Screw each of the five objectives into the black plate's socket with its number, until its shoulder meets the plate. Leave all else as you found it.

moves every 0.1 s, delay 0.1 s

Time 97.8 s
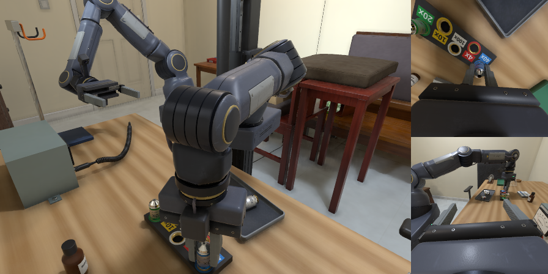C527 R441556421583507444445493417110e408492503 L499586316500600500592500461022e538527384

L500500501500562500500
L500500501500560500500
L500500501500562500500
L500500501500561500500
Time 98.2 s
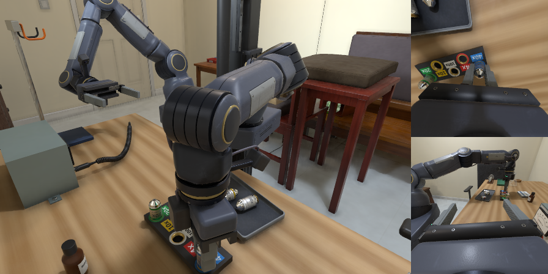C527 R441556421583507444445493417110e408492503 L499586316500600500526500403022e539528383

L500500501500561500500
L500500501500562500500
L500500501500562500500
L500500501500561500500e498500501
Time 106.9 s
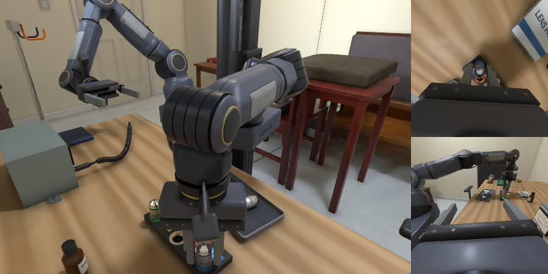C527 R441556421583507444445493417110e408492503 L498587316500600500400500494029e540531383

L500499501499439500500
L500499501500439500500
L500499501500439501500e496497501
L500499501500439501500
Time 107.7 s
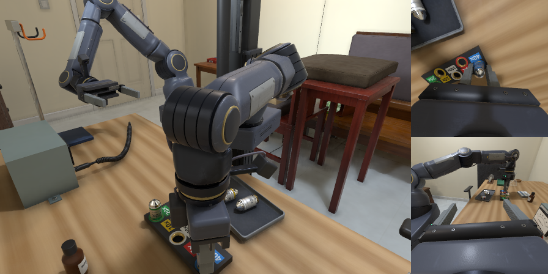C527 R441556421583507444445493417110e408492503 L498587316500600500528500404029e538528383

L500499502500439500500
L500499501500439500500
L500499501500439500500
L500499501500439500500
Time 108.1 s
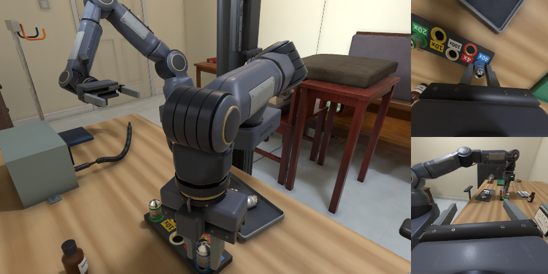C527 R441556421583507444445493417110e408492503 L499587316500600501593500463029e538528384

L500499501500439500500
L500499501500438500500e495495503
L500499501500439500500
L501498501500438500500
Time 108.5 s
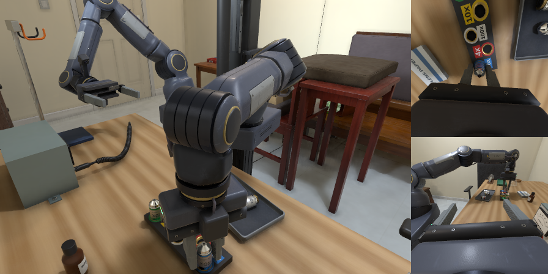C527 R441556421583507444445493417110e408492503 L498587316500600501587500548029e537526384

L501499501500438500500
L501499501500439500500
L500499502500439500500
L500499501500438500500
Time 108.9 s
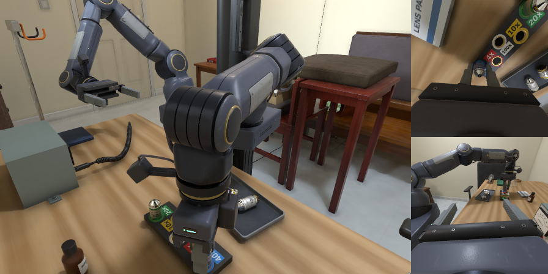C527 R441556421583507444445493417110e408492503 L499587316500600500517500599029e536525385

L500499501500439500500
L500499501500443500490
L501499502500464500500
L500499502500486500500
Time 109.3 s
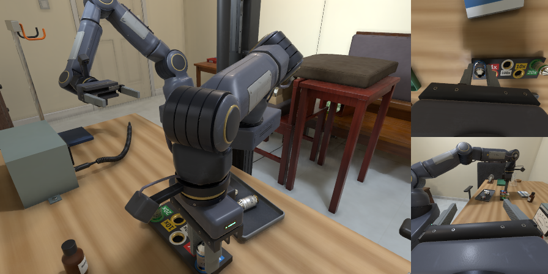C527 R441556421583507444445493417110e408492503 L498587316500600500435500576029e536524385

L501499501
L501499501500504500500
L501499501500525500496
L501499501500548500500
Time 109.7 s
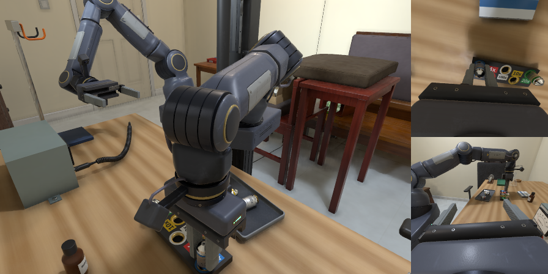C527 R441556421583507444445493417110e408492503 L498587316500600500427500569023e535524385

L501499501500560500500
L501499501500561500500
L501499501500561500500
L501499501500560500500
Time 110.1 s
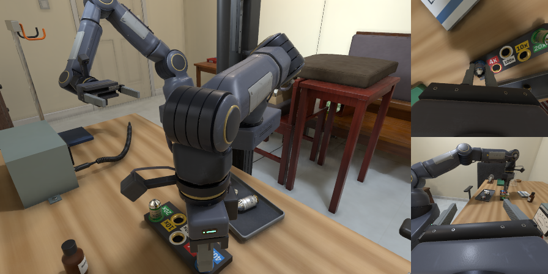C527 R441556421583507444445493417110e408492503 L498587316500600500498500600022e537525385

L501499501500562500500
L501499501499561500500
L501499501499561500500
L501499501500562500500
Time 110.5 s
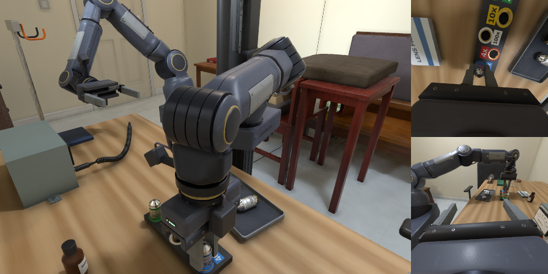C527 R441556421583507444445493417110e408492503 L498587316500600500575500566022e538526384

L501499501500561500500
L500499501499561500500
L500499501499561500500e499500500
L500499501500562500500
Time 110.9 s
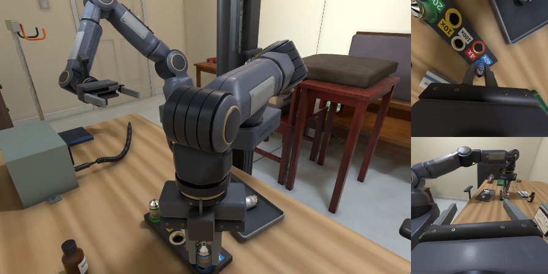C527 R441556421583507444445493417110e408492503 L499587316500600500598500482022e538527384

L500499501500561500500
L500499501500562500500
L500499501500562500500
L500499501500562500500
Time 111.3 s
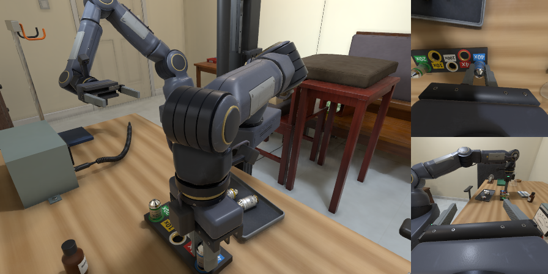C527 R441556421583507444445493417110e408492503 L499587316500600500547500412022e538528383

L500499501500561500500
L500499501500562500500
L500499501500562500500
L500499501500560500500
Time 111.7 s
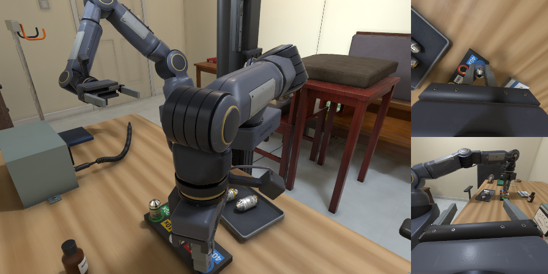C527 R441556421583507444445493417110e408492503 L499587316500600500460500409022e539529383

L500499501500560500500
L500499501500562500500
L500499501500562500500
L500499501500557500510
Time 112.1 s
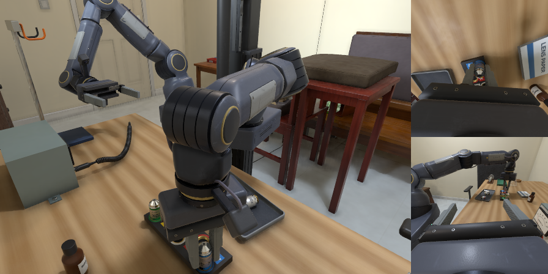C527 R441556421583507444445493417110e408492503 L499587316500600500403500474022e540530383

L500499501500537500507
hold
hold
L501499502500500500500
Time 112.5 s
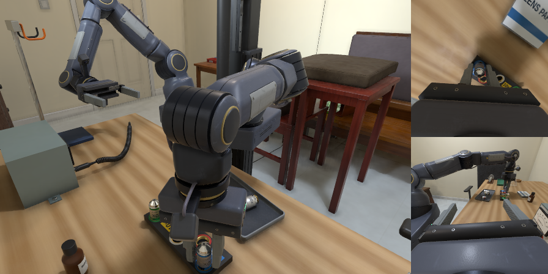C527 R441556421583507444445493417110e408492503 L498587316500600500404500528032e540531382

hold
hold
hold
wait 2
L500499501500475500500
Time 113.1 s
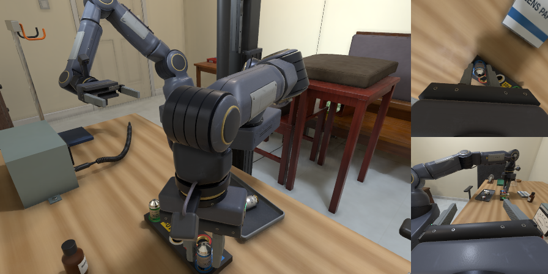C527 R441556421583507444445493417110e408492503 L499587316500600500404500528029e540531382

L500499501500450500500
L500499501500440500500
L500499501500439500500e497495502
L500499501500439500500
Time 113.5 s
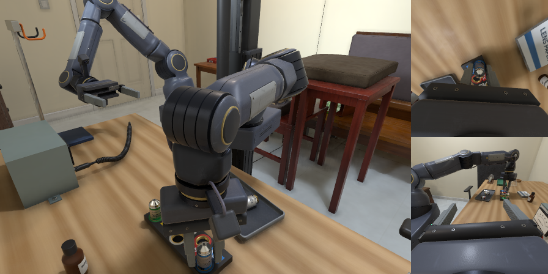C527 R441556421583507444445493417110e408492503 L499587316500600500404500472029e539531383

L500499501499439500500
L500499501499439500500
L501498502500439501500
L501498501500438501500
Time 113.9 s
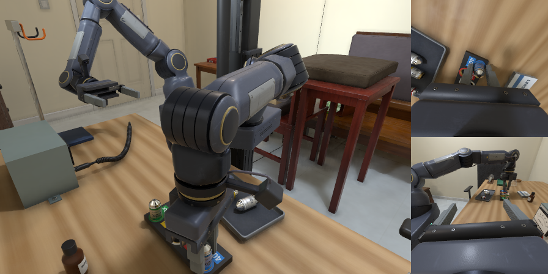C527 R441556421583507444445493417110e408492503 L498587316501600500462500408029e539529383

L501499501500440500500
L499499501500439500500
L500499501500439500500
L501499501500438500500
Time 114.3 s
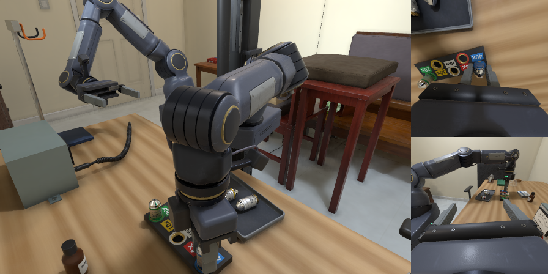C527 R441556421583507444445493417110e408492503 L498587316500600500548500412029e539528383

L501499501500438500500
L500499501500439500500
L500499501500440500500
L500499502500439500500
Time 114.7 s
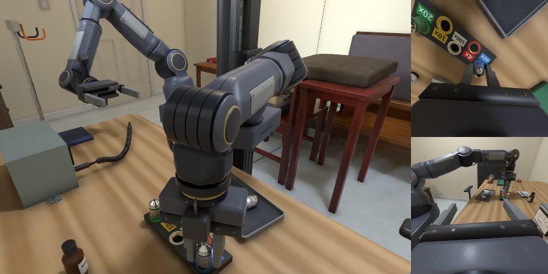C527 R441556421583507444445493417110e408492503 L499586316500600501599500484029e538527383

L501499501500439500500e494496503
L500499501500438500500
L500498501500439500500
L500499502500438500500
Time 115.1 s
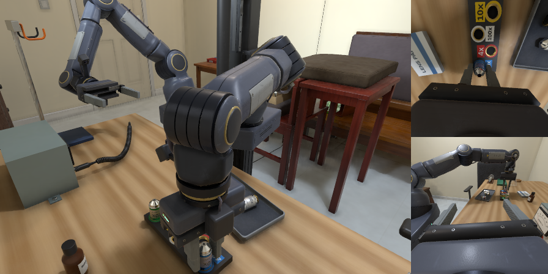C527 R441556421583507444444493417110e408492503 L499587316500600500575500566029e537526384

L500499502500439500500
L500499501500440500500
L501499501500440500500
L501499501500439500500
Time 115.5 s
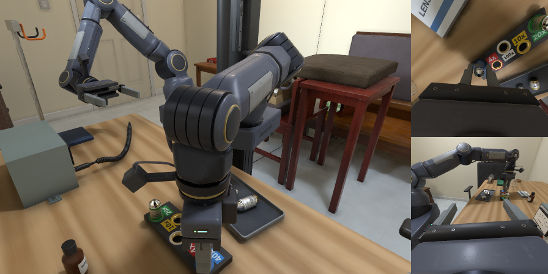C527 R441556421583507444445493417110e408492503 L498586316500600500494500600029e536524385

L500499501500443500490
L500499501500463500500
L500499501500486500500
L501499501
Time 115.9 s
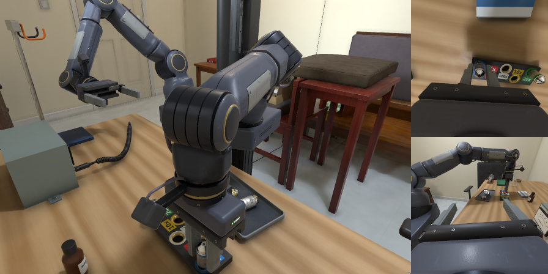C527 R441556421583507444445493417110e408492503 L498586316500600500427500569029e535524385

hold
hold
L501499502500504500500
L501499502500525500496
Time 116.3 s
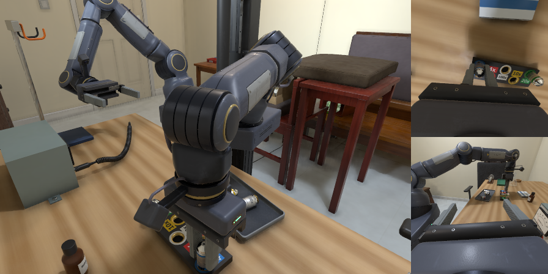C527 R441556421583507444445493417110e408492503 L498586316500600500426500568023e535524385

L501499502500547500500
L501499501500560500500
L501499501500563500500
L501499501500561500500
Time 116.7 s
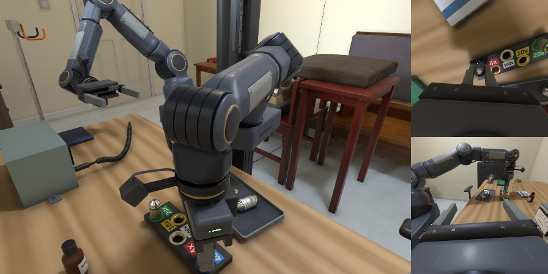C527 R441556421583507444445493417110e408492503 L498586316500600500485500599022e536524385

L501500501500561500500
L501500501500560500500
L501500501500562500500
L501500501499561500500
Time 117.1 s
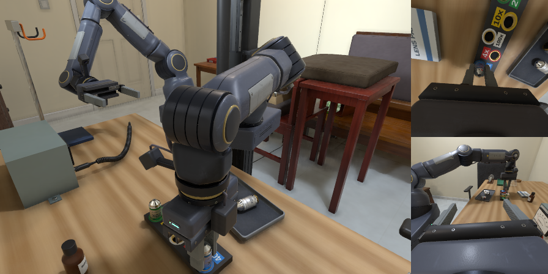C527 R441556421583507444445493417110e408492503 L498586316500600501567500574022e537526384

L501500501499562500500
L501500500500562500500
L501500500500561500500
L500500500499560500500
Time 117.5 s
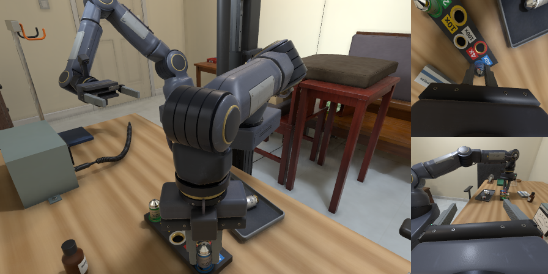C527 R441556421583507444445493417110e408492503 L499586316500600501600500492022e538527384

L500500500499561500500e499500500
L500500500499562500500
L500500501500562500500
L500500501500560500500
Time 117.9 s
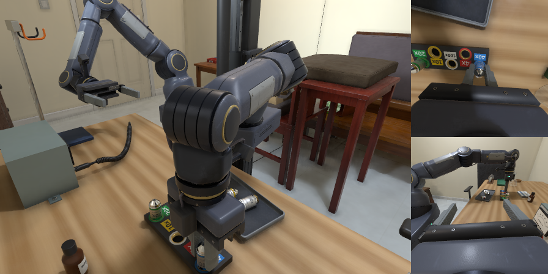C527 R441556421583507444445493417110e408492503 L499586316500600500556500417022e538528384

L500500501500561500500
L500500501500562500500
L500500501500562500500
L500500501500560500500
